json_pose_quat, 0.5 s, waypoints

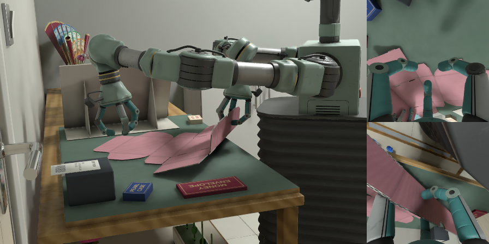R 308 130 82, 11 16 -98, -41 91 11, 32, tips 0 -45 149, -1 -6 130, -21 3 129. L 565 404 115, -16 -3 -99, 97 18 -17, 45, tips 0 31 132, 26 -15 132, -26 -15 132. Base. Camera -23 1551 439, 32 -92 -23, -95 -32 -4
{"right": {"position": [0.308, 0.130, 0.082], "rotation": [0.072, -0.205, 0.974, 0.069], "gripper": 0.032, "thumb": [0.000, -0.045, 0.149], "index": [-0.001, -0.006, 0.130], "middle": [-0.021, 0.003, 0.129]}, "left": {"position": [0.565, 0.404, 0.115], "rotation": [0.054, -0.638, -0.766, 0.062], "gripper": 0.045, "thumb": [0.000, 0.031, 0.132], "index": [0.026, -0.015, 0.132], "middle": [-0.026, -0.015, 0.132]}, "base": [0.000, 0.000, 0.000]}

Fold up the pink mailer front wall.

{"right": {"position": [0.308, 0.123, 0.040], "rotation": [0.084, -0.223, 0.970, 0.047], "index": [-0.017, -0.010, 0.115], "middle": [-0.007, 0.004, 0.121]}}
